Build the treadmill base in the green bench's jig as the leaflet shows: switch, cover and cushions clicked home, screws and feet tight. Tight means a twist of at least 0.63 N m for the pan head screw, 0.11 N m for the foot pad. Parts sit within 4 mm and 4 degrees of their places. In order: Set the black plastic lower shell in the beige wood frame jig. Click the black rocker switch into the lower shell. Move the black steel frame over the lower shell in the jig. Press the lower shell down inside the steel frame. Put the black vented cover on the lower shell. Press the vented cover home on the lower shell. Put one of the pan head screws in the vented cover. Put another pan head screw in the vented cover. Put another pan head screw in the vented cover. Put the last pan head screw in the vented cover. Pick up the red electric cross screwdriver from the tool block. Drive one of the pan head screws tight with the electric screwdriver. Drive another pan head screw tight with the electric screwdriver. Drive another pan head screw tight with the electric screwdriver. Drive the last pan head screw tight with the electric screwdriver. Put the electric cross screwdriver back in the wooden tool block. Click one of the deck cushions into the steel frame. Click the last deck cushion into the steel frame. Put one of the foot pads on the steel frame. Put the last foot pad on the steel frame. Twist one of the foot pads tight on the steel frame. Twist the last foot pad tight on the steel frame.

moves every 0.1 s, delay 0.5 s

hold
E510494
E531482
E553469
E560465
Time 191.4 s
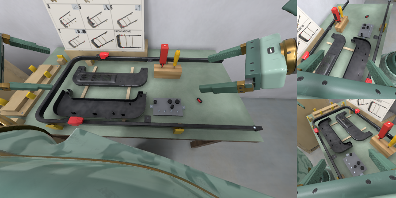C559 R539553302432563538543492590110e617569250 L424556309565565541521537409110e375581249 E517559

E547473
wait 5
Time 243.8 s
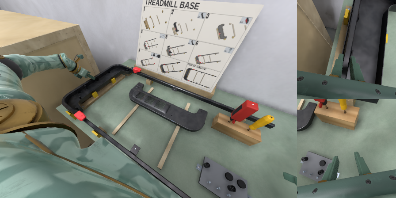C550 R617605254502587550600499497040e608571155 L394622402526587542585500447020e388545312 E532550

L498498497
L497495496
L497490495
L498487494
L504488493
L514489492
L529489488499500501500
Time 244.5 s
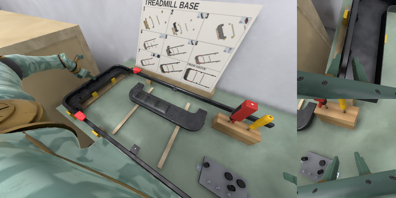C550 R617605254502587550600499497040e608571156 L394622401527587542585500447030e387545312 E532550

L541489484
L550491481
L553496479499501500500
L555499478
L556500478
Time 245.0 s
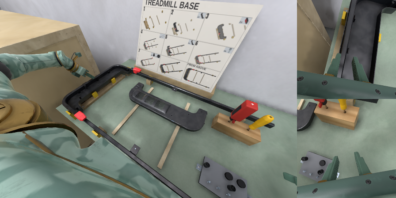C550 R617605254502587550600499497040e608571156 L395617398527587542585500447030e383543308 E532550

L556500478499500500500
L556500478498500500500
L556500479
L556500479
L556500478499501500500e517504522
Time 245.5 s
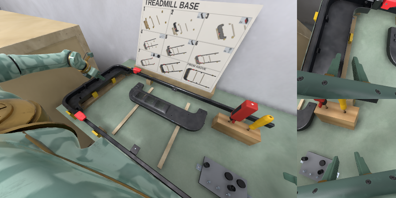C550 R617605254502587550600499497040e608571156 L420613389525588541584501446030e380541303 E532550

L556500478e521503525
L556500479499500500500e526501528
L555500479499500501500
L555499478
L555500477499501500515
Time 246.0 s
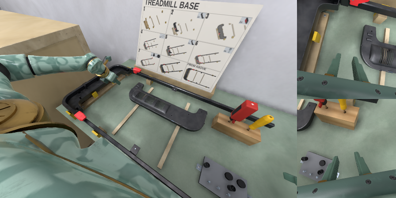C550 R617605254502587550600499497040e608571156 L449614378525588540584500446030e385543309 E532550

L556500478
L556500479499500500531
L556499479e552501524
L556499478499500501540
L556499478499501501532
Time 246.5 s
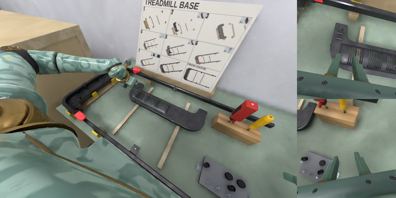C550 R617605254502587550600499497040e608571156 L478614366524589538584501446030e399544323 E532550

L555500478499501500512
L555500478
L555499478
L555499478
L555499478499501500500e559501493
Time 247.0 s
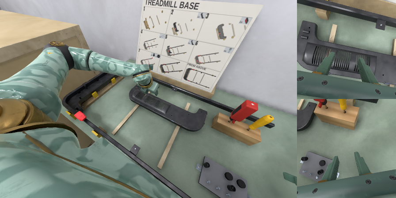C550 R617605254502587550600499497040e608571156 L507614355523590537584500446070e424546336 E532550

L554501479e557501489
L554504479
L552512479500500500500
L551517480
L548521481499501500500
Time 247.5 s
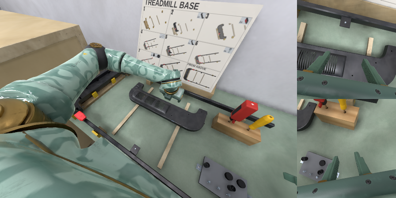C550 R617605254502587550600499497040e608571156 L533614345523590536584500445082e454549339 E532550

L543521483e542514471
L532517488e532506476
L521512492
L510505497
hold
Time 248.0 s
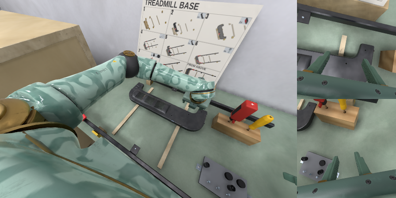C550 R617605254502587550600499497040e608571156 L563619334522591535584501445082e483552330 E532550

hold
L499500501500500500500
hold
L500500500
hold
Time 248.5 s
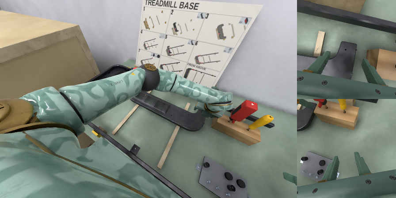C550 R617605254502587550600499497040e608571156 L578627328522592534583500445082e497557319 E532550

hold
L500503501
L501507503
L502513505
L503517507
L504518507
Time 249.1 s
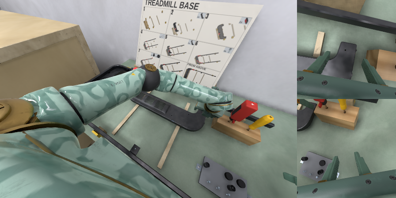C550 R617605254502587550600499497040e608571156 L579627328522592534583500445082e497557319 E532550

L504516506
L503512505
L501508502
L501503501
hold
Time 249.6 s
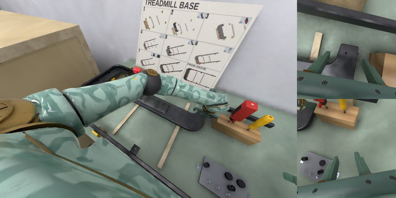C550 R617605254502587550600499497040e608571156 L580633330522592534583500445082e498560317 E532550

hold
L499500500500500500460
L499500500500500500460
L499499500500500500460
L500499500500500500490
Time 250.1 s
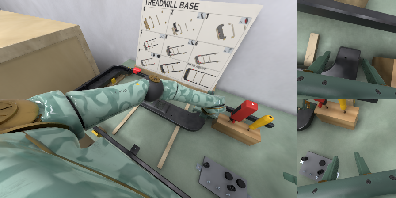C550 R617605254502587550600499497040e608571156 L581638332522592534583500445082e500564313 E532550

L500499500500500500490
L500499499500500500490
hold
hold
hold
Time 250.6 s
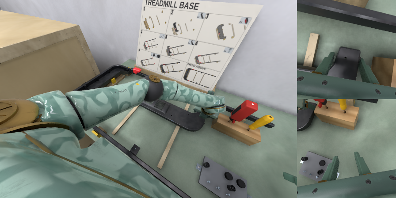C550 R617605254502587550600499497040e608571156 L581638332522592534583500445061e500564313 E532550

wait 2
L499500500
hold
L499500501
hold
L500500500
hold
L500498500
L500488500
L500474500
L499459500
L498453499500501502500
L494465500
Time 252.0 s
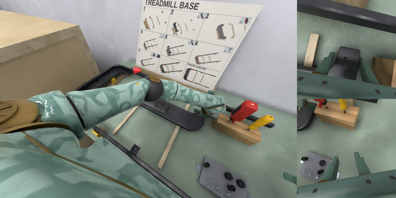C550 R617605254502587550600499497040e608571156 L581638332522591534583500445061e500564313 E532550

L489481500500503501500
L480488500500504501500
L472486500500506502500
L462482501500507502500
L456481501501508502500
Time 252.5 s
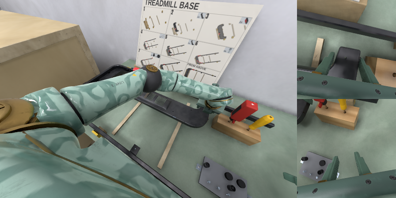C550 R617605254502587550600499497040e608571156 L581623332523591533583499445061e498555318 E532550

L451483502501509502500
L449488501500510503500
L447493502500510503500
L446496502501509503500
L446498503501509503500
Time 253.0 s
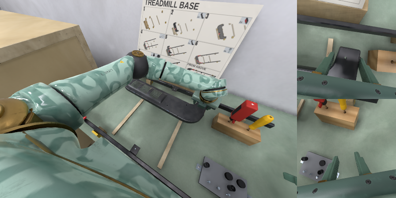C550 R617605254502587550600499497040e607571156 L570615332527591531578498437061e485549329 E532550

L446499504501510502500
L446500506500510502500
L446500508501510503500
L446500510501510503500
L447500513501510502500e445492485
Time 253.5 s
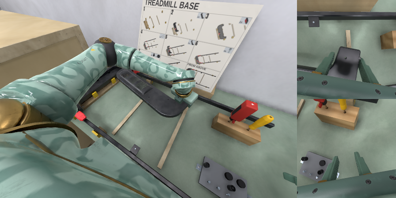C550 R617605254502587550600499497040e608571156 L544609333532591526566498425061e458544339 E532550

L448500516501510502500
L449499518502510503500
L448499517502510503500
L448499514502510503500
L448499509502510502500
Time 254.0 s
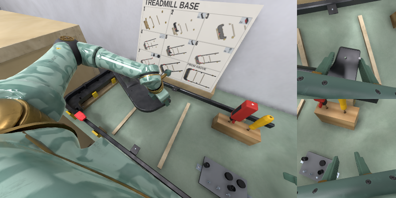C550 R617605254502587550600499497040e608571156 L517609336537591518549498413061e427543337 E532550

L448499504502511502500
L447500498502512502500
L447500492503512502500
L447499488503512502500
L446499487502512502500
